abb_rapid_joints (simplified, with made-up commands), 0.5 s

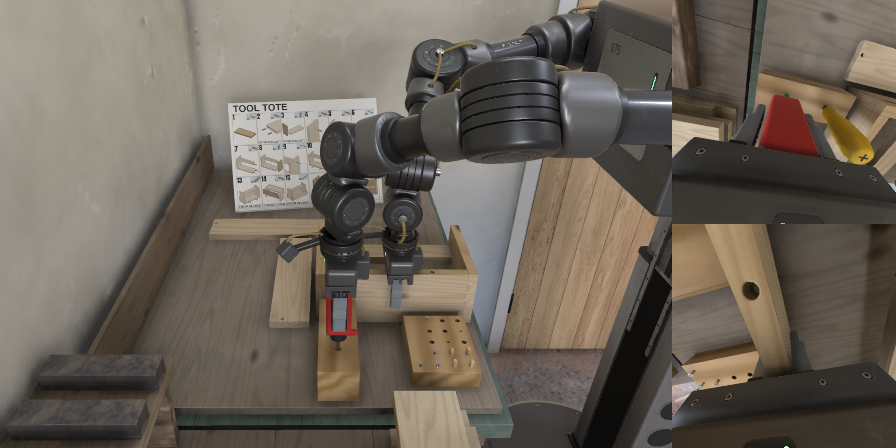R joints 85 -13 -121 69 -60 6 -6, 502 45 75, 0 0 -100, 0 -100 0, 18. L joints 99 16 -126 74 -59 16 -29, 618 204 172, 2 0 -100, 1 -100 0, 52. Torso joints 836. Base. Camera 631 883 741, -1 -86 -51, -100 1 1
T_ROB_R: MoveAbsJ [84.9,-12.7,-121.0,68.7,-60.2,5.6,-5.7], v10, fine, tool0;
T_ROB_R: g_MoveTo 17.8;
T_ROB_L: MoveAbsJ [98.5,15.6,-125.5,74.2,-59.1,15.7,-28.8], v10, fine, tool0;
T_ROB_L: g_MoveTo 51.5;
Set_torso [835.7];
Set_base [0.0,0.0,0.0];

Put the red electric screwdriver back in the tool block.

T_ROB_R: MoveAbsJ [85.2,-13.1,-121.0,68.6,-61.0,5.7,-5.3], v10, fine, tool0;
T_ROB_R: g_MoveTo 0.0;
T_ROB_L: MoveAbsJ [98.6,15.7,-125.4,74.5,-59.1,15.6,-28.6], v10, fine, tool0;
T_ROB_L: g_MoveTo 63.8;
